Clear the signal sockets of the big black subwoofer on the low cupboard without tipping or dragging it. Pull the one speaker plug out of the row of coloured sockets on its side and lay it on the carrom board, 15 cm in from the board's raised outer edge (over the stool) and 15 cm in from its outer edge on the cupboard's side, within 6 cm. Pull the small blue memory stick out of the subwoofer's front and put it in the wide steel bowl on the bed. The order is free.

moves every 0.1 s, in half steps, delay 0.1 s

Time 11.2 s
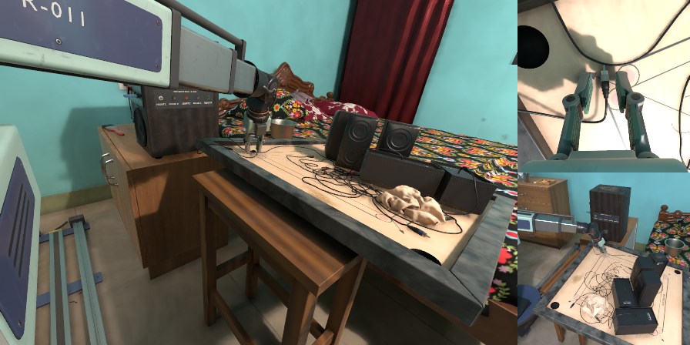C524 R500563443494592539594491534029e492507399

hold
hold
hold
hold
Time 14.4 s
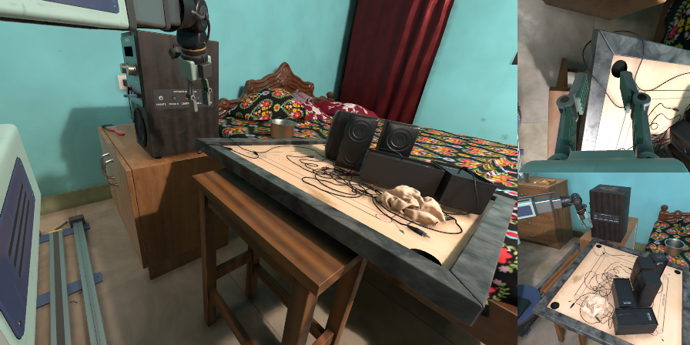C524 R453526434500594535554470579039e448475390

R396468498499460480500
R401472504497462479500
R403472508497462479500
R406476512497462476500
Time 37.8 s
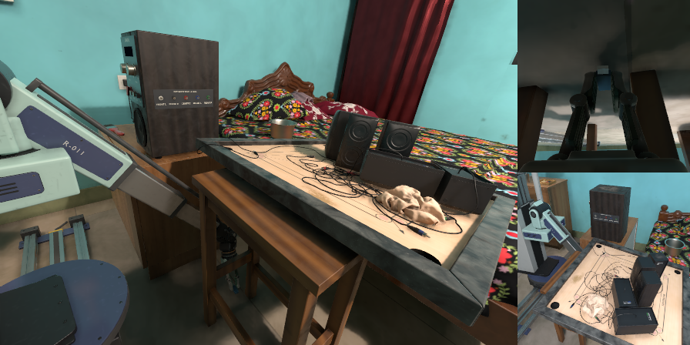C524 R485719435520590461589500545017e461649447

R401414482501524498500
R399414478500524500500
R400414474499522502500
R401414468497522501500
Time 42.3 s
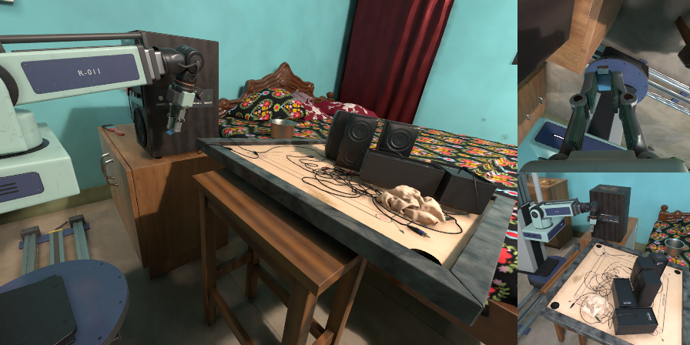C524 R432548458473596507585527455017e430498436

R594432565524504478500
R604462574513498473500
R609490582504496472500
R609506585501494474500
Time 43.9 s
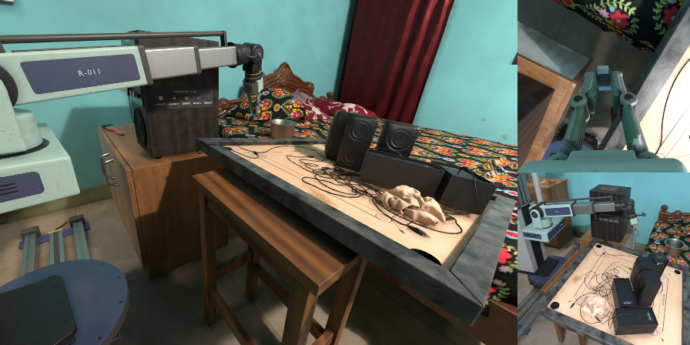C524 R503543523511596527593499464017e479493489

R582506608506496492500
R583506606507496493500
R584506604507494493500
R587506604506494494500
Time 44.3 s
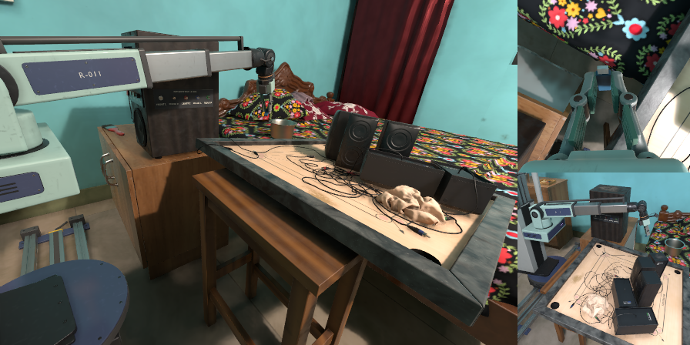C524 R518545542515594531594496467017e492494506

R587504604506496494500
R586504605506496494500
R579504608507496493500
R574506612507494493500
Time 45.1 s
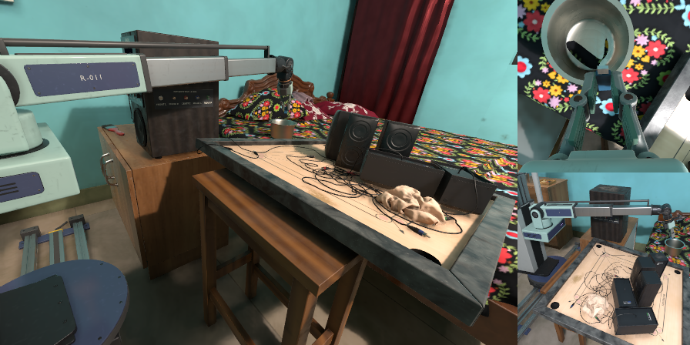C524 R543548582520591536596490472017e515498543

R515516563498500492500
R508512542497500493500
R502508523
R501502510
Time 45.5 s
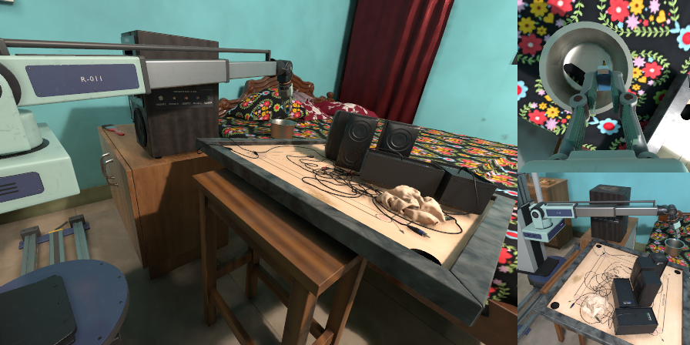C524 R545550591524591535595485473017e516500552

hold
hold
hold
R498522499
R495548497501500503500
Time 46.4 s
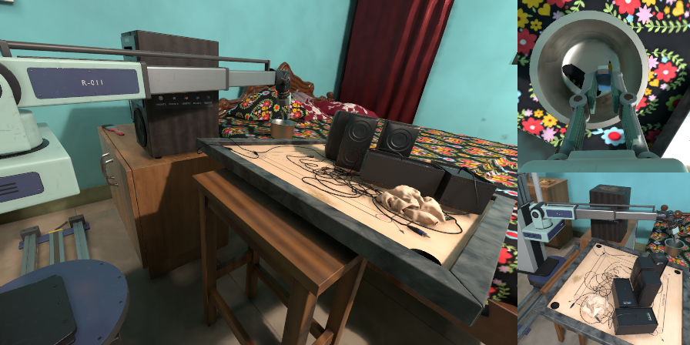C524 R544567591521592534596488473017e516515552

R494596498499500502500
R496578499
R498552499
R500532500
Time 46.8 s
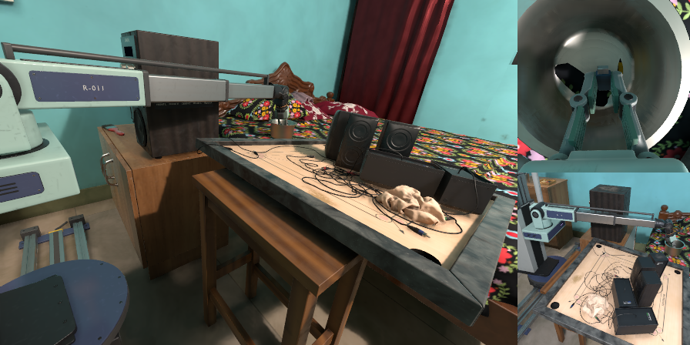C524 R543582591521592534596488473017e515529552

R500516500
hold
hold
hold
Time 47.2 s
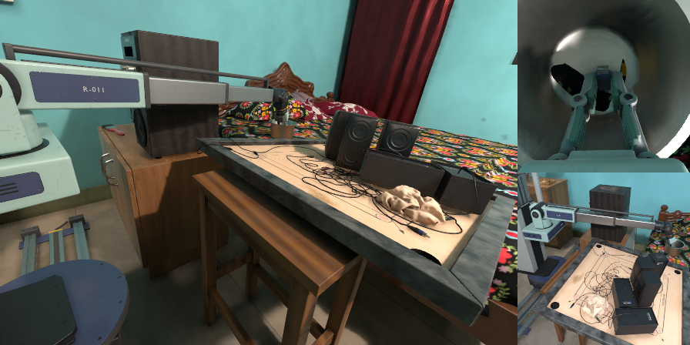C524 R543584591521592534596488473017e515530553

R500500500500500500514
hold
hold
hold
hold
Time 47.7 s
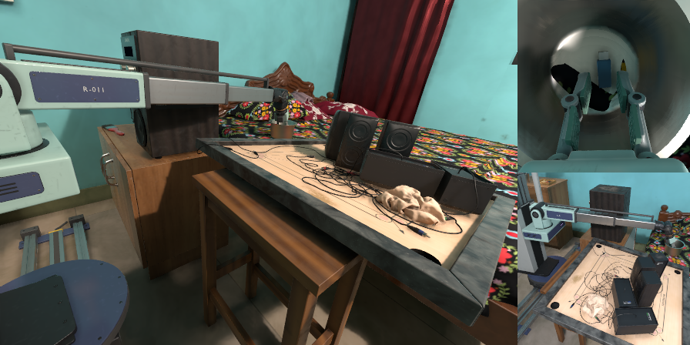C524 R543584591521592534596488473031e515530553

hold
hold
R501482498
R499462497
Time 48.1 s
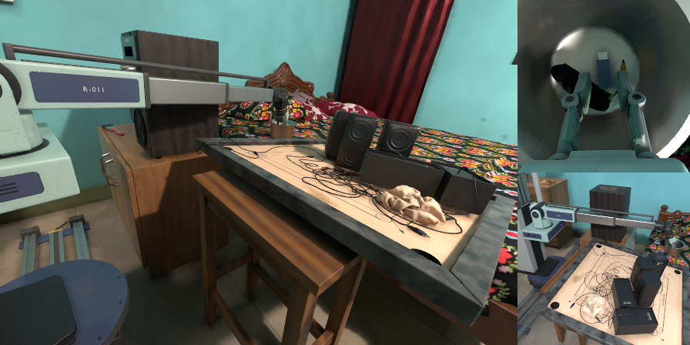C524 R543584591521592534596488473031e515530552

R498436496
R496418495
R496400492
R493388488
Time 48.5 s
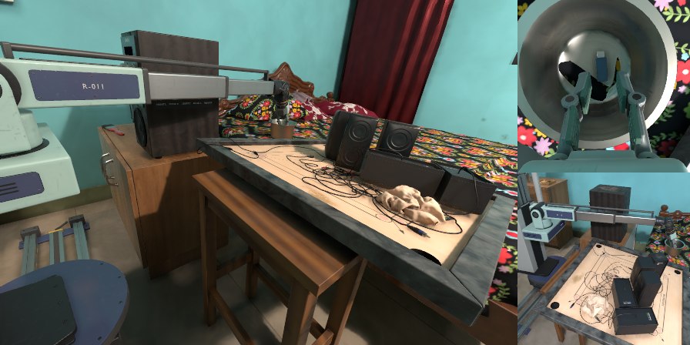C524 R542570590521592534596488473031e515518551

R493382486
R489384483
R489392483
R489402483
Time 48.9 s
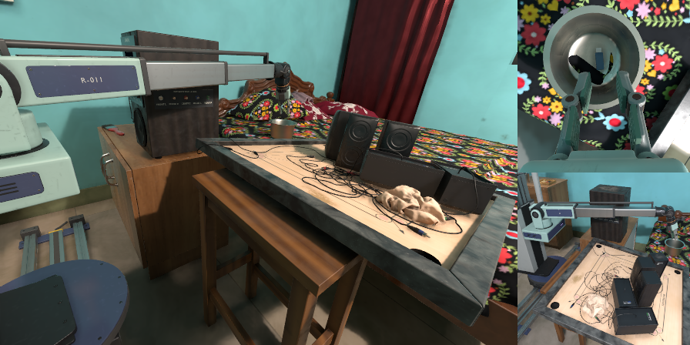C524 R541549587521592534596488473031e513499549

R491422484
R493442488
R494468494
R498486499
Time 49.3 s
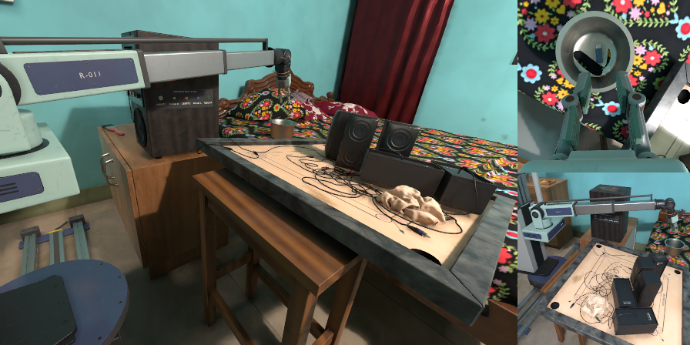C524 R539537585521592534596488473031e512488547

hold
hold
hold
hold
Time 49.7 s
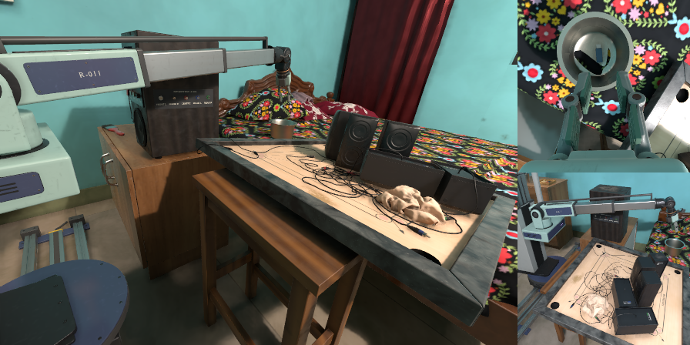C524 R539537585521592534596488473031e512488547

hold
hold
hold
hold
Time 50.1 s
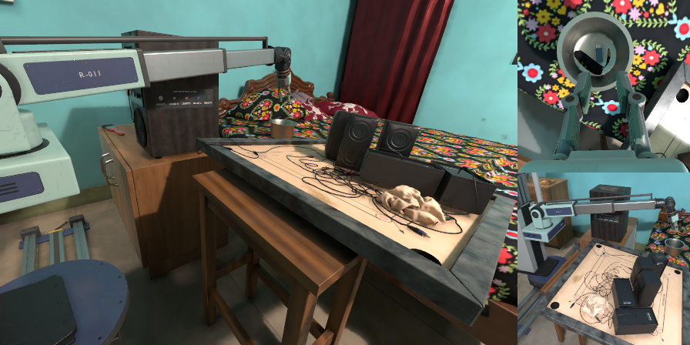C524 R539537585521592534596488473031e512488547

hold
hold
hold
hold
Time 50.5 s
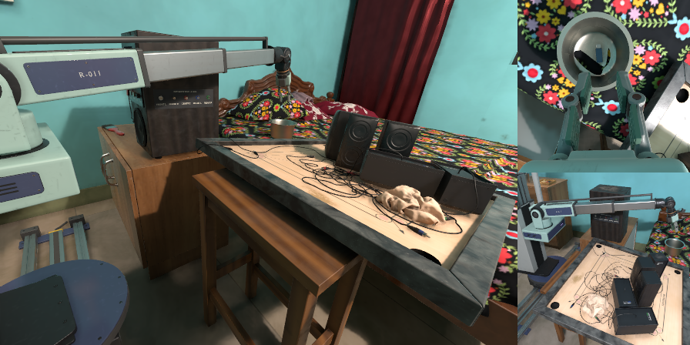C524 R539537585521592534596488473031e512488547

done
